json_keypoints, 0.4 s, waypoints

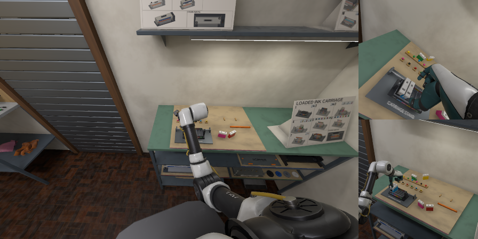R 547 -260 123, 0 0 -100, 95 -32 0, 35, tips 15 12 124, 15 81 125, 7 43 74, -10 40 66, -21 39 59. Base. Camera 77 -28 665, 69 -22 -69, -31 -95 0
{"arm": {"points": [547.0, -259.6, 243.3, 520.8, -251.0, 123.3, 573.2, -268.5, 123.4], "thumb": [15.1, 12.2, 124.2], "index": [15.2, 81.4, 125.4], "middle": [6.6, 43.3, 73.5], "ring": [-9.9, 40.1, 65.6], "little": [-21.3, 39.4, 59.2]}, "base": [0.0, 0.0, 0.000]}

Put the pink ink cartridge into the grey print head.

{"arm": {"points": [520.0, -339.5, 242.8, 491.2, -344.9, 122.9, 548.7, -335.1, 122.8], "thumb": [14.9, 9.9, 124.2], "index": [14.7, 83.5, 125.4], "middle": [5.6, 43.3, 73.9], "ring": [-9.9, 40.1, 66.8], "little": [-21.2, 39.5, 58.4]}, "base": [-0.2, -0.5, 0.000]}
